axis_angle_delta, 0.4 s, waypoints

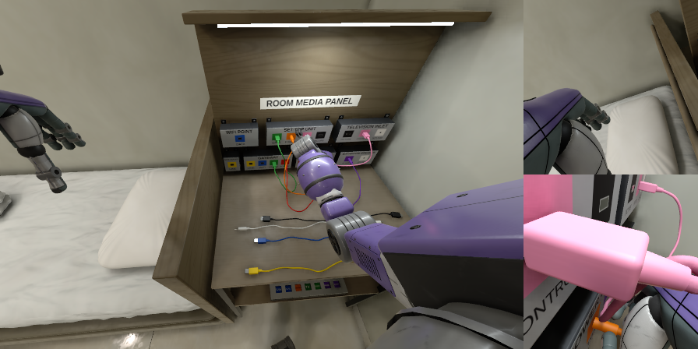R 523 -501 861, 39 -17 -91, -37 -93 2, 8, tips 18 30 106, 18 63 108, 6 44 74, -10 40 66. L 468 152 1187, 0 0 -100, -100 0 0, 96, tips 15 12 123, 21 -106 124, 4 -106 125, -13 -107 122. Base. Head -27 46. Camera 131 -36 1376, 62 -31 -72, -45 -89 0

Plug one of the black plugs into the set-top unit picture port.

right position: -14.6 6.0 2.5; rotation: -0.37 -0.93 0.02 7.9; gripper: 0.8; thumb: 0.0 0.0 0.0; index: 0.0 0.0 0.0; middle: 0.0 0.0 0.0; ring: 0.0 0.0 0.0
left position: 0.0 0.0 0.0
base: 0.0 0.0 0.0
